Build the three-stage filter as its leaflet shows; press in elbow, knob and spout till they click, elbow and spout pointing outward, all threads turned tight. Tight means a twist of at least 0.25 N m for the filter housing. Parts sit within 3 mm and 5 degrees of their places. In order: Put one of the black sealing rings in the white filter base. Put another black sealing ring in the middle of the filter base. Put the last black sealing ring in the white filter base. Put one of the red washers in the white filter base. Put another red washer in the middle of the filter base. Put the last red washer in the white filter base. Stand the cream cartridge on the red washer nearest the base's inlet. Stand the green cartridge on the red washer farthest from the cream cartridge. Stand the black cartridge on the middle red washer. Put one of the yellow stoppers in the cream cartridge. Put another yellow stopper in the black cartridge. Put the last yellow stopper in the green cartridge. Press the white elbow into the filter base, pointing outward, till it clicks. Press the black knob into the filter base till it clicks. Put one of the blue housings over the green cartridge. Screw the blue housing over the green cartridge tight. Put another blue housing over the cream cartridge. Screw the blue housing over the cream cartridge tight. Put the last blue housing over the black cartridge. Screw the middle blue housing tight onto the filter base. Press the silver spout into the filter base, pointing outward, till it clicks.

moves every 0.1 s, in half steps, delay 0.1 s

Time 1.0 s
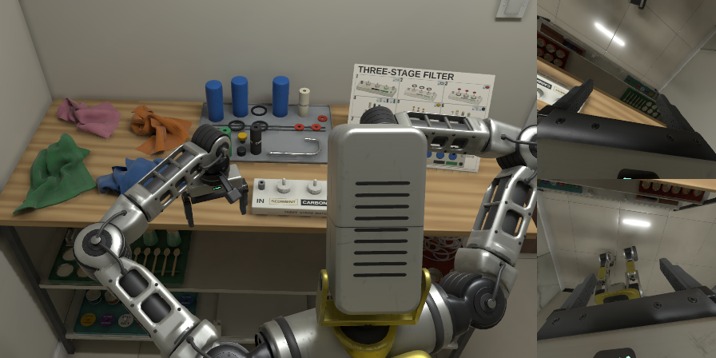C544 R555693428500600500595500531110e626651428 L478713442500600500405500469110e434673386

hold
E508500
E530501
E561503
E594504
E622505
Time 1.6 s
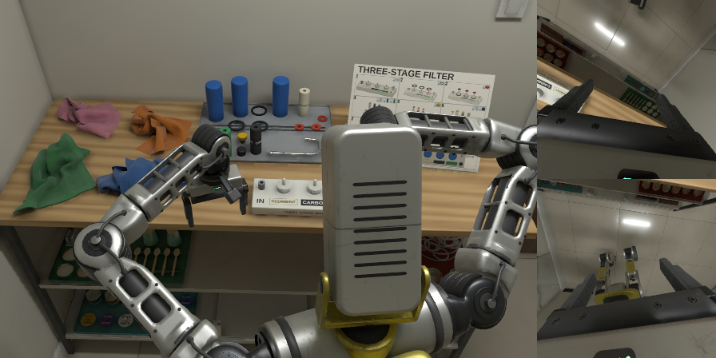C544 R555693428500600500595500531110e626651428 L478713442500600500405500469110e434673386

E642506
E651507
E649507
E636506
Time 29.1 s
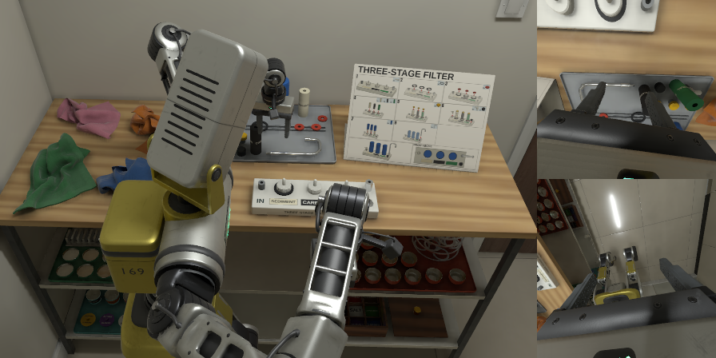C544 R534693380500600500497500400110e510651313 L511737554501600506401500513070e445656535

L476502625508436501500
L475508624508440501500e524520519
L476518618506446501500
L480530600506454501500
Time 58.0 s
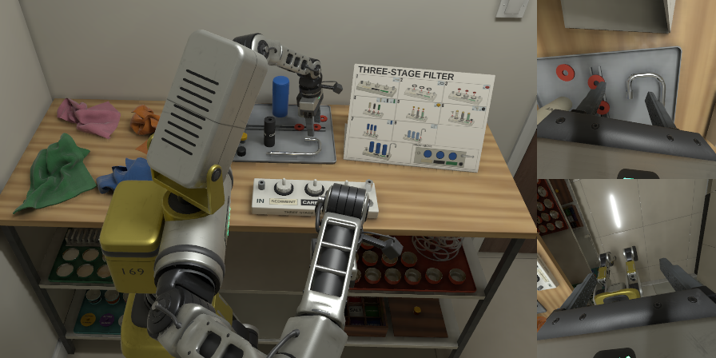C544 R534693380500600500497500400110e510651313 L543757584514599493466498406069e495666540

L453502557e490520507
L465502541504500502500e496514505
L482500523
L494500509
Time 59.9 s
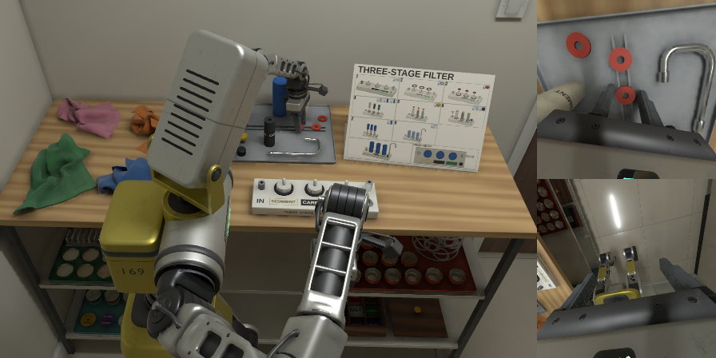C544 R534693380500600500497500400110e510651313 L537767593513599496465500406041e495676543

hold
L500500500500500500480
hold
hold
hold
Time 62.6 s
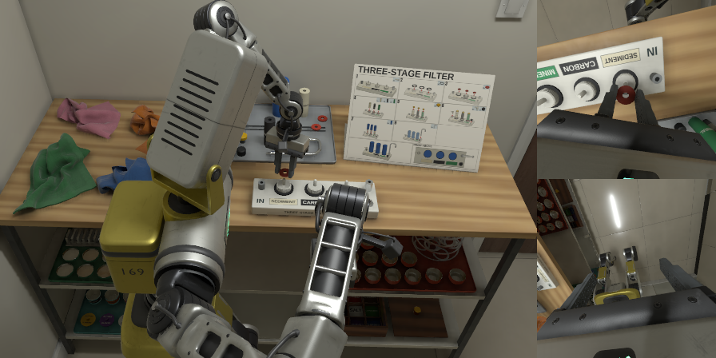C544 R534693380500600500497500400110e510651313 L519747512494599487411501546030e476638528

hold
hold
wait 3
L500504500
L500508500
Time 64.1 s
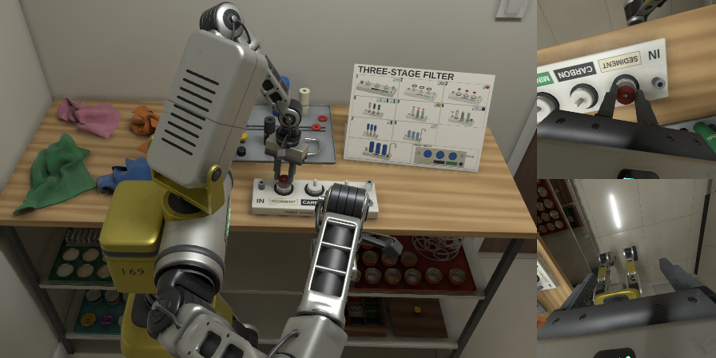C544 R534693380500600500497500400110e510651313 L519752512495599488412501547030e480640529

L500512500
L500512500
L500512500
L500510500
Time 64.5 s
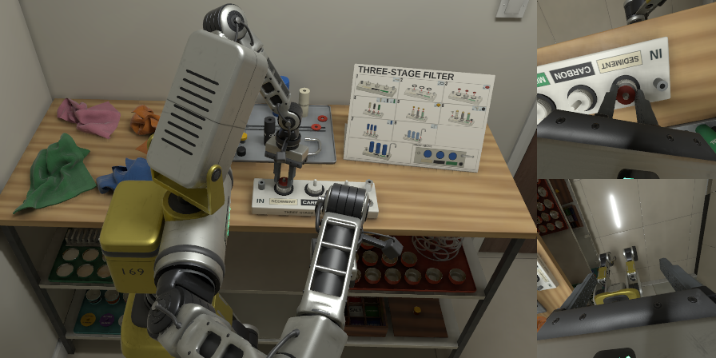C544 R534693380500600500497500400110e510651313 L519755512495599488412501547030e482641530

L500506500
hold
hold
L500500500500500500515
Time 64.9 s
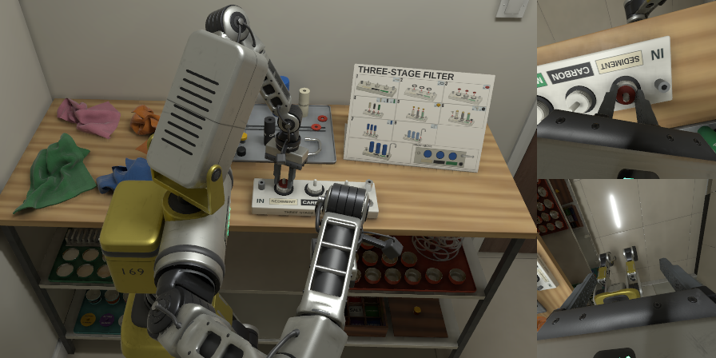C544 R534693380500600500497500400110e510651313 L519756512495599488412501547030e483642530

hold
hold
hold
L500496500
L500480500
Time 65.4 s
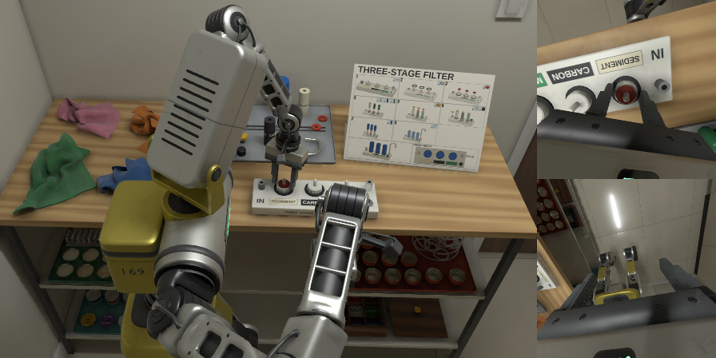C544 R534693380500600500497500400110e510651313 L519756512495599488412501547045e482642530

L500464500
L500458507500492500500
L501462514500482500500e462488493
L502472523503462500500e457500502
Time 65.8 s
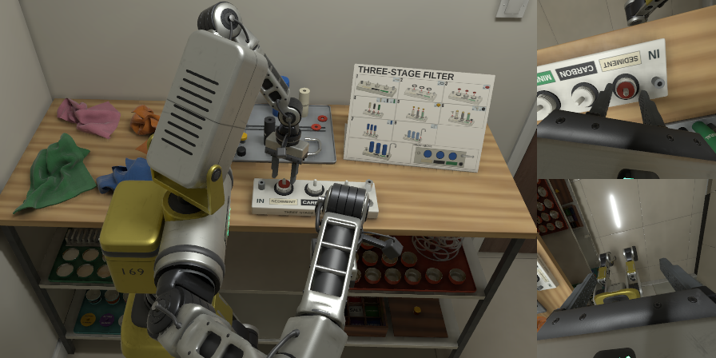C544 R534693380500600500497500400110e510651313 L519748513495599487410501543045e475638528

L502482526504442499500e461502501
L501488529504430499500e470502500
L503490530506426501500e473502500
L503492528504424502500e476504501
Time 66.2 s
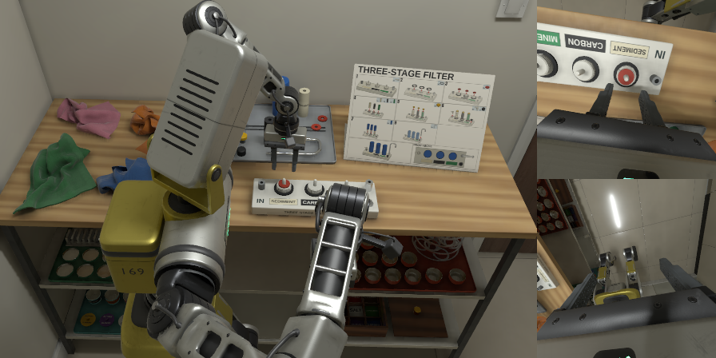C544 R534693380500600500497500400110e510651313 L519744519501599489400501501045e468639528

L502492526504424502500e482500499
L500492527506424501500e486498498
L501494524506424501500e486502501
L501494524504424502500e492500499
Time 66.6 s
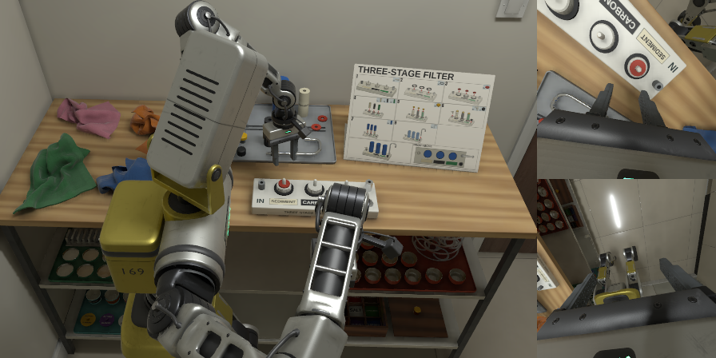C544 R534693380500600500497500400110e510651313 L520743525504600494415501447045e464639528

L501494524504424505500e494502499
L500494523504424505500e497502500
L501494522502424503500e498502501
L498494521501424504500e503498500
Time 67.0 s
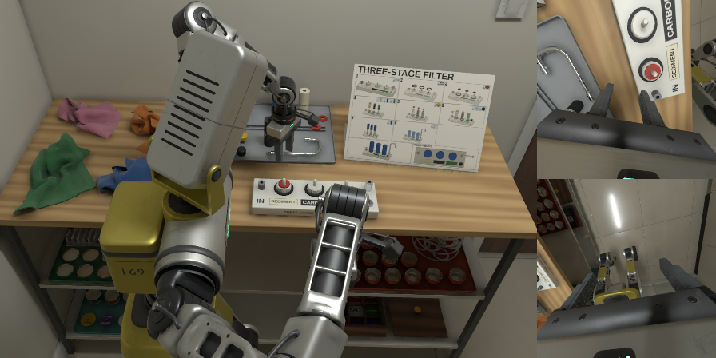C544 R534693380500600500497500400110e510651313 L520742530504600499457501410045e463640528

L498496521501424504500e502502503
L498496521501424504500e509496498
L499496518501424504500e509498498
L499494518501424504500e506502501
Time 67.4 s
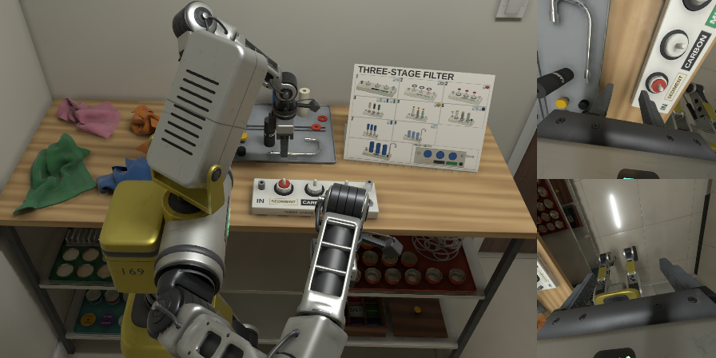C544 R534693380500600500497500400110e510651313 L519741534500600501513501401045e464639528

L499496518498424504500
L500496520498424504500
L500496520498424504500e510496497
L500494517497424502500e501504504
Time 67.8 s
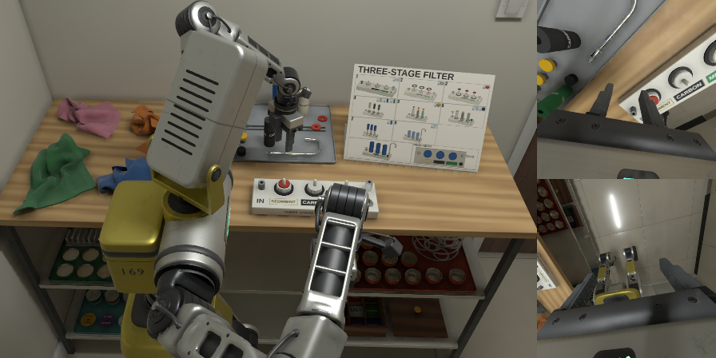C544 R534693380500600500497500400110e510651313 L519740538497600499564501423045e466639528

L499496518497424502500e503500500
L499496518497424502500
L500496517497424502500
L502494519496424501500
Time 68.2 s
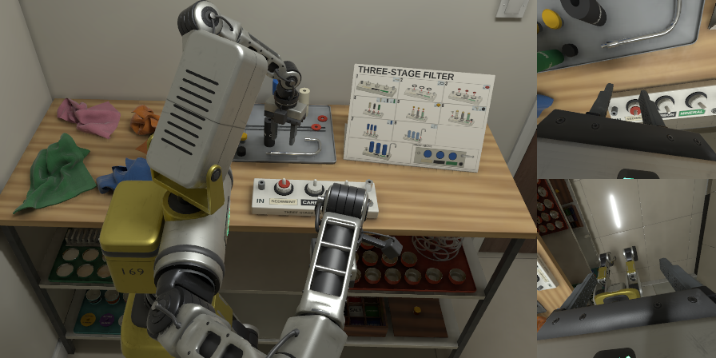C544 R534693380500600500497500400110e510651313 L519739542497600494596501471045e468638527

L503496520496424501500
L501496522496424498500
L501494522496426498500e494500499
L501494522496426498500e491502502
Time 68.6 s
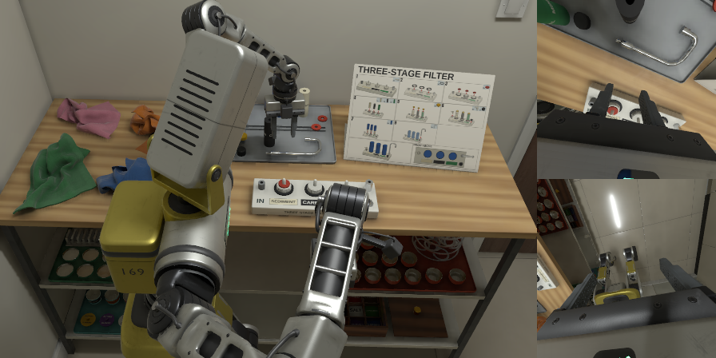C544 R534693380500600500497500400110e510651313 L519738547502600491596500527045e469636526

L504496522496424498500e502496496
L504496525498424497500e510488490
L504494525498424497500e513488488
L501494529498424497500e515488486
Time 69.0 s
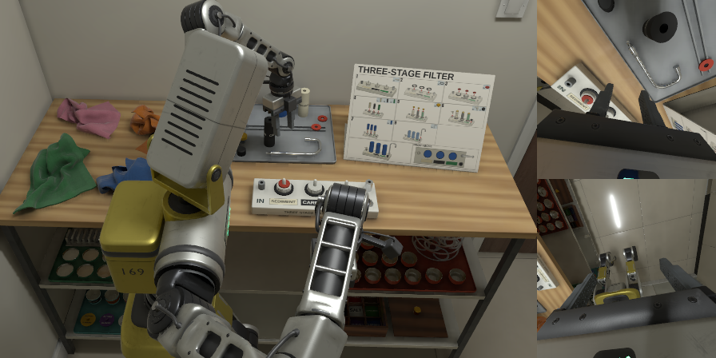C544 R534693380500600500497500400110e510651313 L520736552509599491567500574045e470635524

L503494530498426497500e516488488
L501492532499430496500
L501492532500436497500
L500494527500450497500
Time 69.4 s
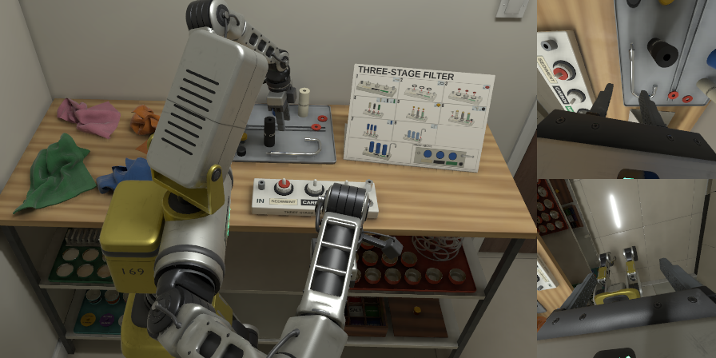C544 R534693380500600500497500400110e510651313 L520735558516599497519500598045e474632522

L500496520500466497500
L501498512500482497500
L500500503500494500500
hold
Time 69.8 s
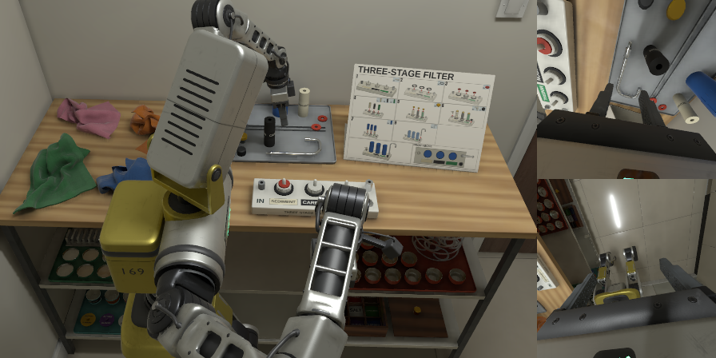C544 R534693380500600500497500400110e510651313 L521734562517598501496500600045e476632521

hold
B501500500
B509500500
B523500500
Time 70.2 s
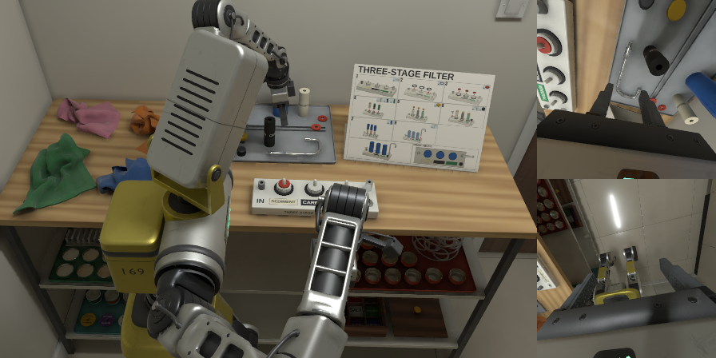C544 R535693380500600500497500400110e512651313 L521734562517598501496500600045e477632521

B538500500
B549500500
B555500501
B555500501
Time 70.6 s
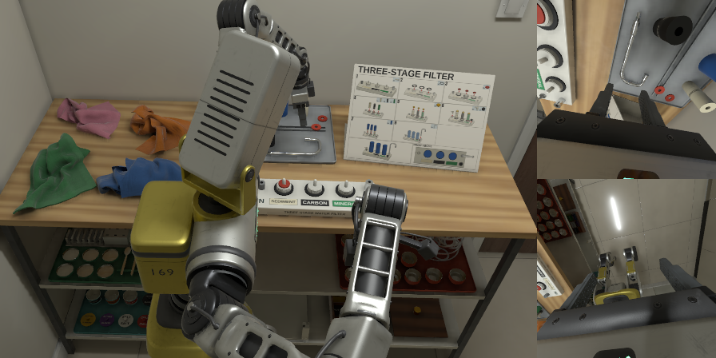C544 R555693380500600500497500400110e531651313 L541734561517599501496500600045e496632520

B549500500
B538500500
B522500500
hold
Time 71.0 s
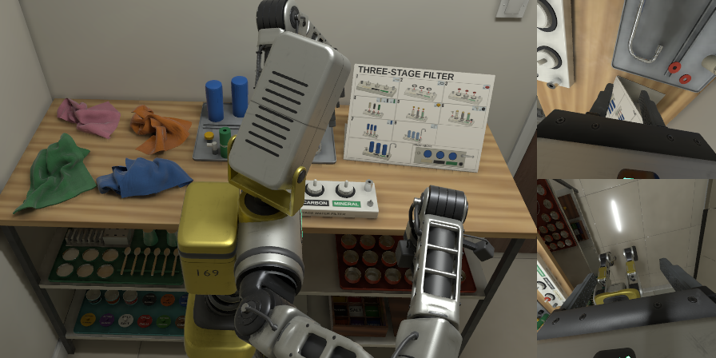C544 R573693379500600500497500400110e548651312 L559734561517599501496500600045e513632520

L496498501
hold
hold
hold
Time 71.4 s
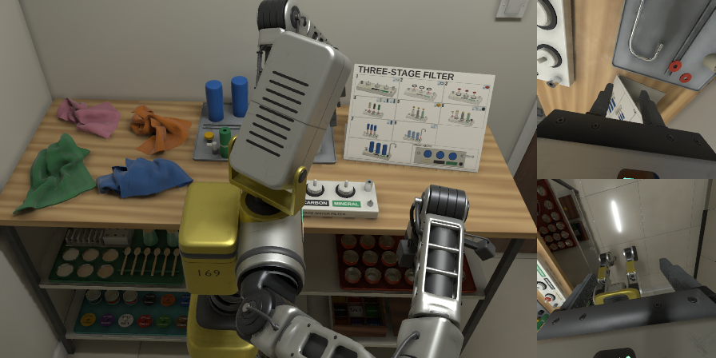C544 R571693379500600500497500400110e548651312 L557734561517599501496500600045e513632520

hold
hold
R500504500 L500504500
R500514500e500514500 L500514500e500514500
R500530500e500532500 L500530500e500532500
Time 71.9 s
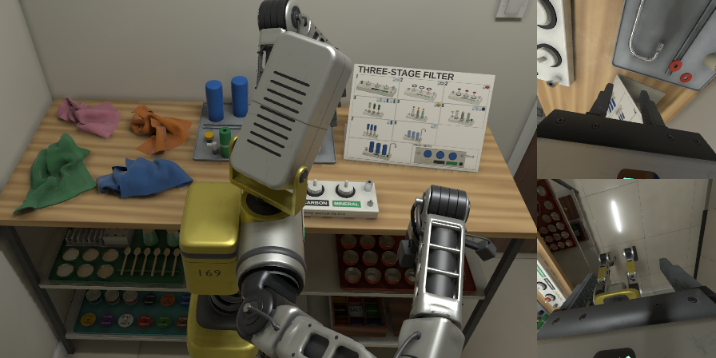C544 R572694379500600500497500400110e548652312 L558735561517599501496500600045e513633520

R500544500e500544500 L500544500e500544500
R500550500e502546499 L500548500e501546502
R500548500e502544499 L500546500e501544502
R500536500e498540501 L500538500e499540498
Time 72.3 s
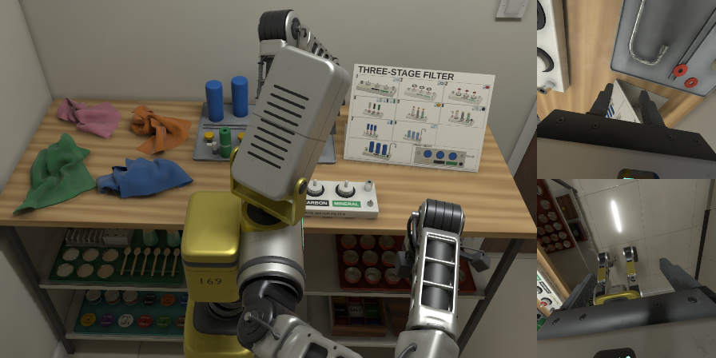C544 R571703379500600500497500400110e548662312 L558744561517599501496500600045e513642521

R500520500e498526501 L500522500e499526496
Le498510497
hold
hold
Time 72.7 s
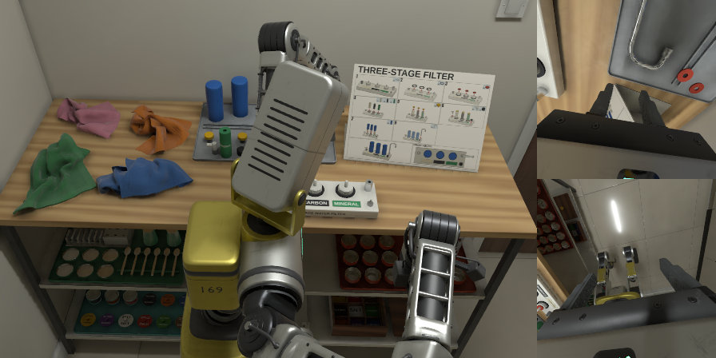C544 R572707379500600500497500400110e548665312 L558748561517599501496500600045e513646520

hold
L500500503
L499494518
L500492540
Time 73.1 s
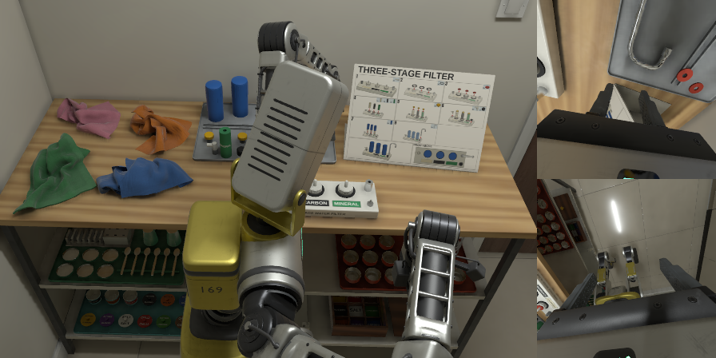C544 R572707379500600500497500400110e548665312 L558748562517599501496500600045e513646520

L498502571
L497516600
L497526617
L498530621
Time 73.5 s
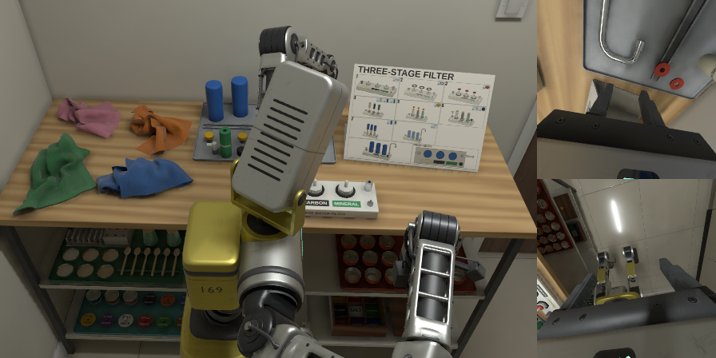C544 R571707379500600500497500400110e548665312 L557750582517599500496500600045e514657531

L499532616
L500534607
L501532582502500499500
L499528553
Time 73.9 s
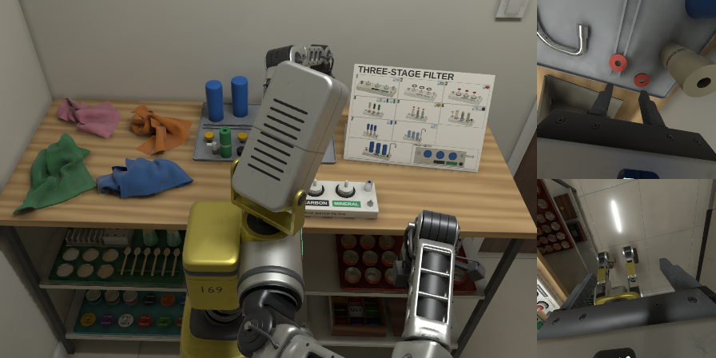C544 R572707379500600500497500400110e548665312 L557757604517599500497501600045e518678542

L500516527
hold
hold
hold
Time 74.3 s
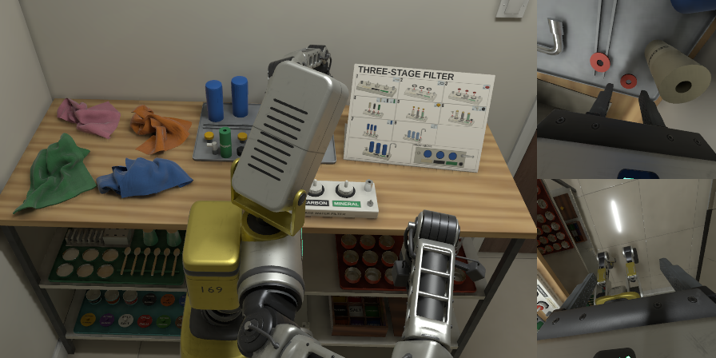C544 R572707379500600500497500400110e548665312 L557759607517598501497500600045e519684544

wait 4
L498500501
hold
hold
hold
L501512502
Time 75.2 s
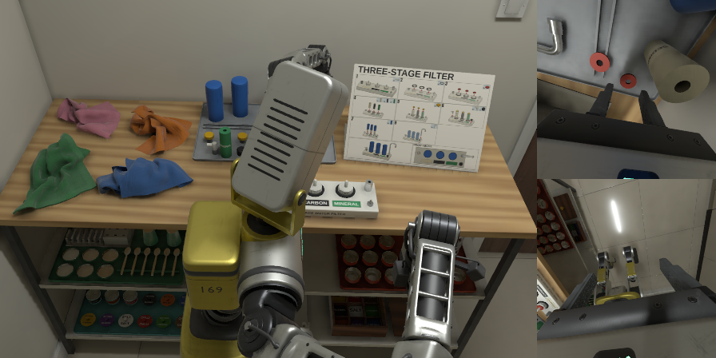C544 R572707379500600500497500400110e548665312 L557759607517598501497500600045e519684544

L502526503
L505536504
L507536502
L506530501
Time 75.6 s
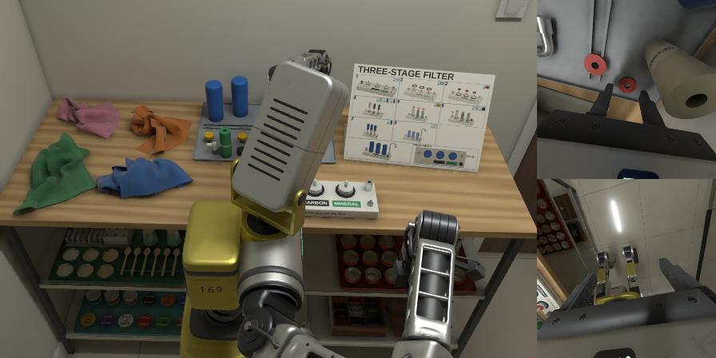C544 R572707379500600500497500400110e548665312 L557766608517599500497500600045e520689545

L504520502
L501512502
hold
hold
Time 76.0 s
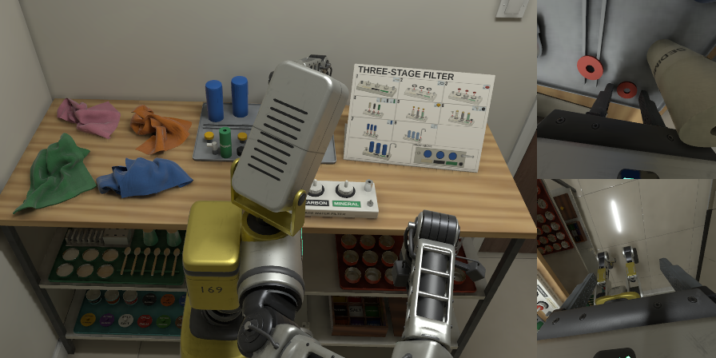C544 R571707379500600500497500400110e548665312 L558768608517598501497500600045e520691545

L500500500500500500476
hold
hold
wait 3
L503482500
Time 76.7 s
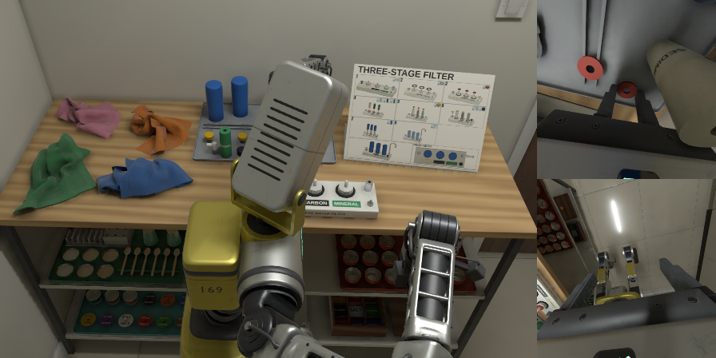C544 R572707379500600500497500400110e548665312 L558768608517599501497500600032e520691545

L503464498500502500500
L500450483500510500500
L494446465498520501500
L490450436500532500500
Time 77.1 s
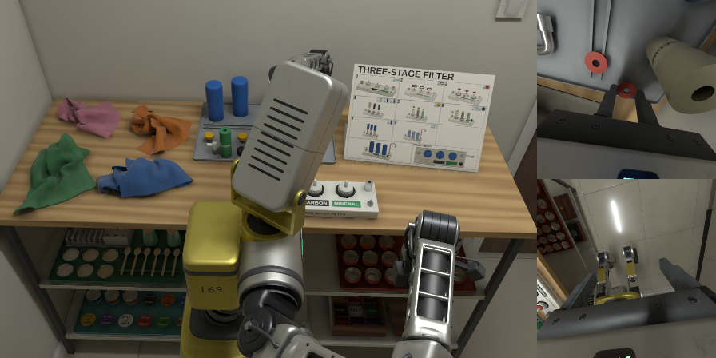C544 R572707379500600500497500400110e548665312 L558760606517598500502500600032e519681543

L484460412500546500500
L480472395498560501500
L479482388498568501500
L481488390498572501500
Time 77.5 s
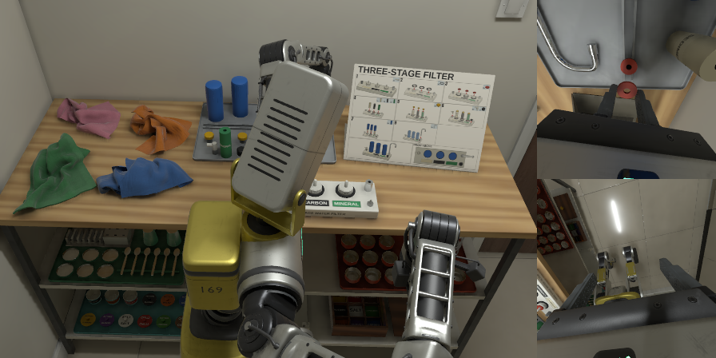C544 R571707379500600500497500400110e548665312 L555753586516599494538500593032e510663535

L483488396498572501500
L485490402498572501500
L484492405498574501500
L484492405499574498500
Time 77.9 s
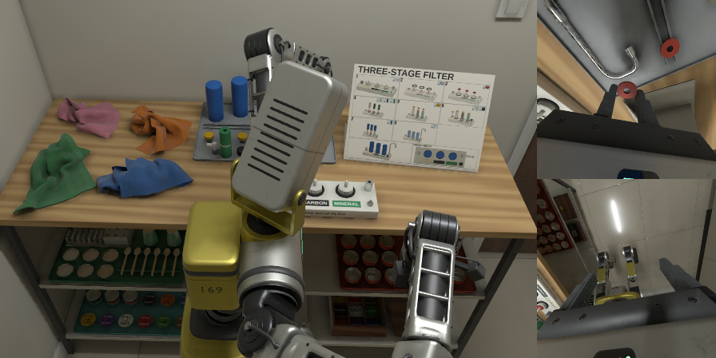C544 R572707379500600500497500400110e548665312 L551750564510599487579500561032e502654529

L483490403499572498500e462480476
L482490402498572501500e463484477
L481490400498572501500e453498487
L481490394498570501500e438516496
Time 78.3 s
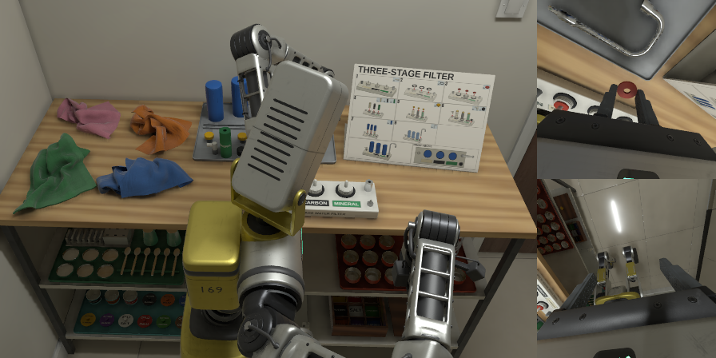C544 R571707379500600500497500400110e548665312 L547748543502598483599500511032e493651524

L480490393500568500500e436532505
L481492394500560500500e442542513
L483496403500548500500e457546519
L487502425498532501500e480532517
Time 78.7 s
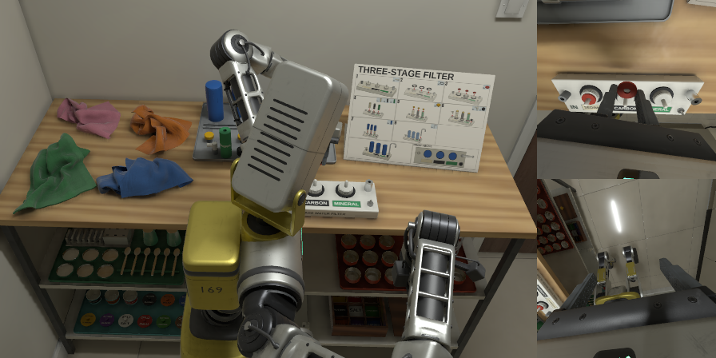C544 R571707379500600500497500400110e548665312 L543746520494599484593500464032e481659526

L491508452498518501500e497514510
L497506475
hold
L500500500499500498500
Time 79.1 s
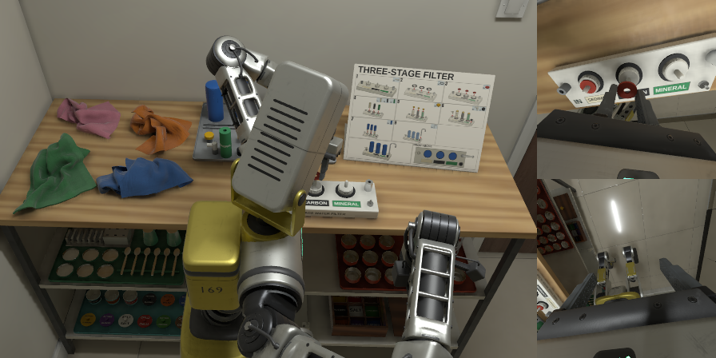C544 R572707379500600500497500400110e548665312 L541747511492599485588500453032e481661527

hold
L500500500500500500500
hold
hold
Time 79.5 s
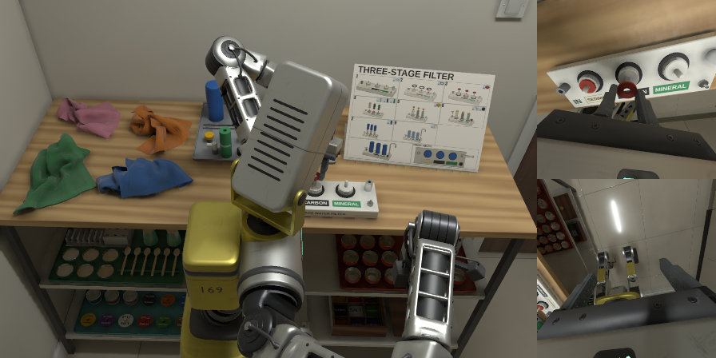C544 R571707379500600500497500400110e548665312 L541747511492599485588500453032e481661527

L500504500
L503508500
L504510499
L502510499501500502500
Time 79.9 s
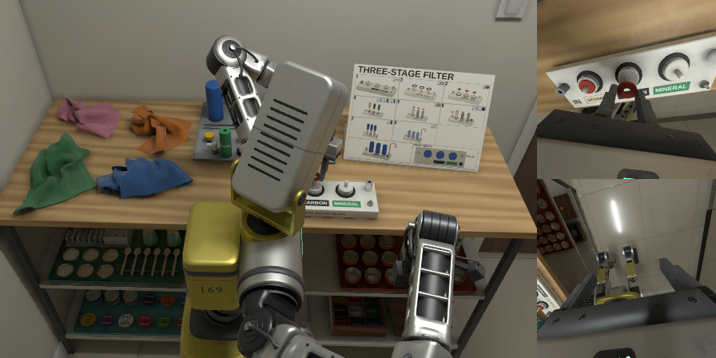C544 R571707379500600500497500400110e548665312 L541748511492598484588500453032e482661528

L500512500
L500512500
L500512500
L500512500
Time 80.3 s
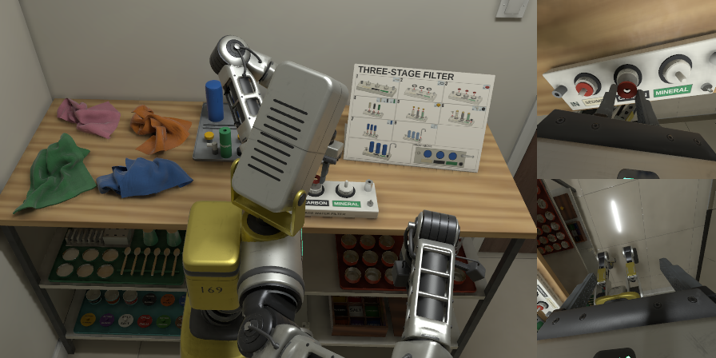C544 R572707379500600500497500400110e548665312 L541751511492599485588500453032e484662529

L500512500
L500510500
L500510500
L500512500
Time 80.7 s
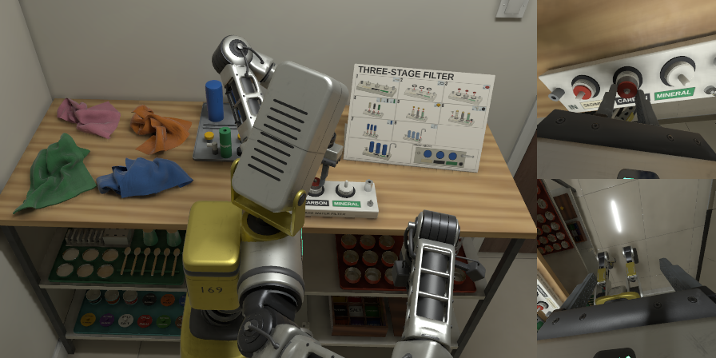C544 R572707379500600500497500400110e548665312 L541753511492598485588500453032e485662530

L500512500
L500512500
L500508500
L500504500
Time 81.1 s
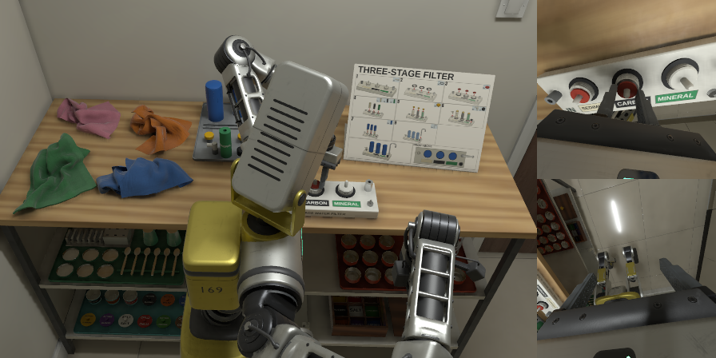C544 R572707379500600500497500400110e548665312 L541756511492598485588500453032e486663531

hold
hold
L500500500500500500514
hold
hold
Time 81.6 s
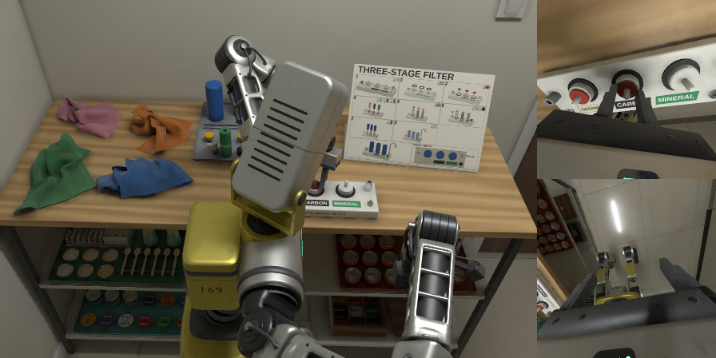C544 R572707379500600500497500400110e548665312 L541756511492599485588500453046e486663531

hold
L500492500
L500472500
L499460506500498500500
